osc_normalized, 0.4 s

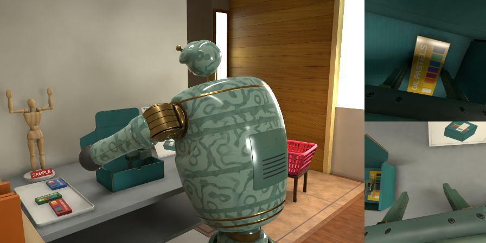R 489 -114 880, 41 10 -91, 24 -97 0, 75. L 497 115 740, 0 -1 -100, -2 -100 1, 72. Base. Camera -623 766 1209, 77 -62 -18, -63 -78 -2

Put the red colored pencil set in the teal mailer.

[0.000, 0.000, 0.000, 0.000, 0.000, 0.000, -0.36, -0.022, 0.099, 0.598, 0.004, 0.007, 0.001, -0.31, 0.000, 0.000, 0.000]
